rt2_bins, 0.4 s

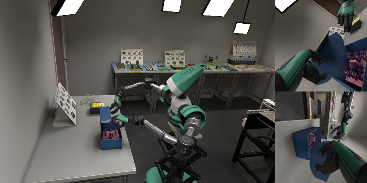R 584 -189 1021, 75 23 -63, -28 96 2, 35, tips 15 22 124, 24 71 126, 6 71 125, -10 40 63, -21 39 58. L 583 84 1055, 60 -16 -78, -54 64 -54, 32, tips 15 -23 124, 24 -70 125, 7 -70 126, -10 -40 66, -21 -39 59. Base. Camera 730 1271 1845, -22 -89 -40, -97 22 7

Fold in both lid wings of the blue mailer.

0 159 110 137 131 113 167 164 128 128 128 128 128 128 128 128 128 128 128 129 128 128 128 135 143 126 146 123 81 171 128 128 128 128 128 128 128 128 128 128 128 128 128 128 128 128 128 128
